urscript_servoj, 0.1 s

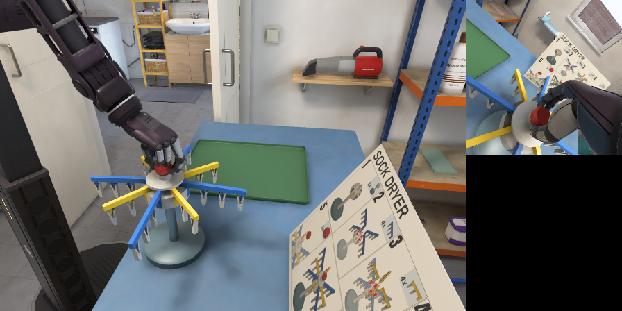R joints 62 128 -137 110 -27 -25 148, 24 -561 221, 0 0 -100, 45 -89 0, 30, tips 12 16 105, 20 58 106, 5 59 106, -8 34 55, -18 33 50. Torso joints 921. Base. Camera -286 -998 556, 66 55 -52, 64 -77 -1
servoj([1.0796, 2.2414, -2.3846, 1.9176, -0.4770, -0.4347, 2.5858])
rq_move(161)
set_thumb([0.012, 0.016, 0.105])
set_index([0.020, 0.058, 0.106])
set_middle([0.005, 0.059, 0.106])
set_ring([-0.008, 0.034, 0.055])
set_little([-0.018, 0.033, 0.050])
set_torso([0.921])
set_base([0.000, 0.000, 0.0000])

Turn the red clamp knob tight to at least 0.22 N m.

servoj([1.0798, 2.2425, -2.3852, 1.9186, -0.4765, -0.4361, 2.5861])
rq_move(215)
set_thumb([0.013, 0.030, 0.102])
set_index([0.019, 0.052, 0.104])
set_middle([0.005, 0.053, 0.103])
set_ring([-0.008, 0.034, 0.053])
set_little([-0.017, 0.033, 0.048])
set_base([0.000, 0.000, -0.0002])
